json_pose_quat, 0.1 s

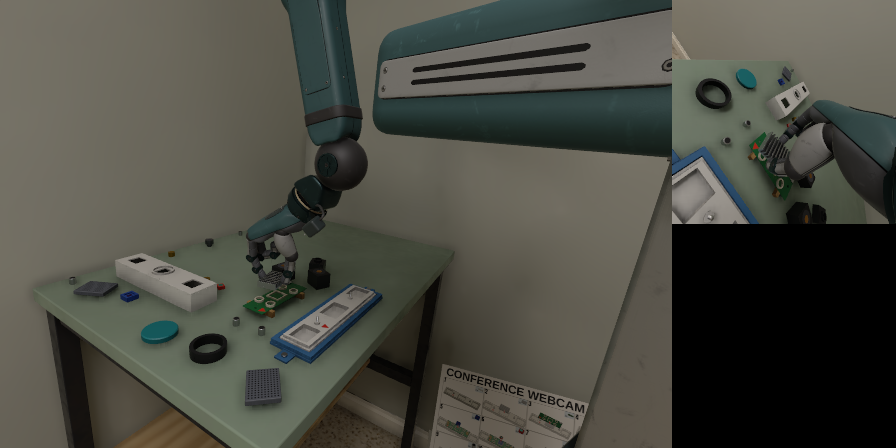R 399 162 884, 12 -14 -98, 78 63 1, 18, tips 15 24 124, 15 68 126, 7 45 63. Base. Camera -107 387 1133, 79 -55 -26, -55 -83 8
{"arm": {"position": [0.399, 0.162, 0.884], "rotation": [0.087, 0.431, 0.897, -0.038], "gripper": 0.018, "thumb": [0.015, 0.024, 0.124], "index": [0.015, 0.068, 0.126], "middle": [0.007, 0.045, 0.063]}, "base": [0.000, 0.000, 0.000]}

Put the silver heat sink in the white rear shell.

{"arm": {"position": [0.376, 0.114, 0.865], "rotation": [0.085, 0.472, 0.876, -0.042], "gripper": 0.003, "thumb": [0.015, 0.034, 0.122], "index": [0.016, 0.058, 0.123]}}
